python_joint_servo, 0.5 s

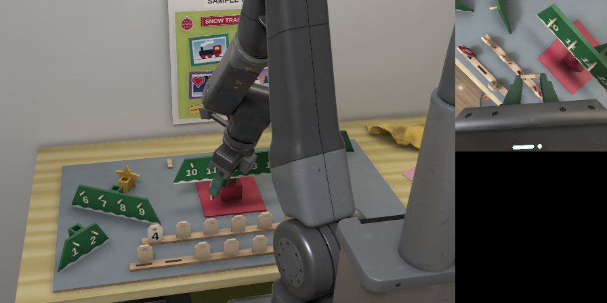R joints -14 29 111 27 26 -59, 444 86 125, 21 26 -94, 77 -63 -1, 30. Torso joints 504. Base. Camera -545 274 838, 83 -17 -53, -19 -98 1
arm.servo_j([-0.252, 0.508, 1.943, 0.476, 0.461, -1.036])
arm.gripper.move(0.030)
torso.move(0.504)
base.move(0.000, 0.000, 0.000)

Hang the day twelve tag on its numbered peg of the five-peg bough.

arm.servo_j([-0.269, 0.537, 1.998, 0.012, 0.270, 0.001])
arm.gripper.move(0.000)
